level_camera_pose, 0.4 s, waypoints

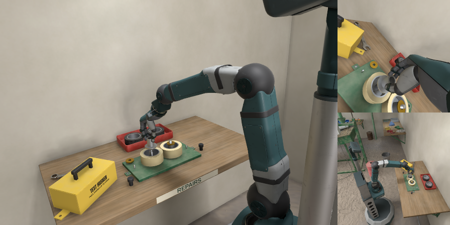R -113 452 962, 0 100 0, -68 0 73, 21, tips 15 27 124, 24 62 125, 6 65 125. Base. Camera 1434, -2 34 94, 100 7 0
R472613490500600500432500573021t500500500i500500500m500500500 B500500500

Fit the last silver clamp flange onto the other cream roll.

R471615491500600500431500573007t501519495i498490497m500490496 B500500499
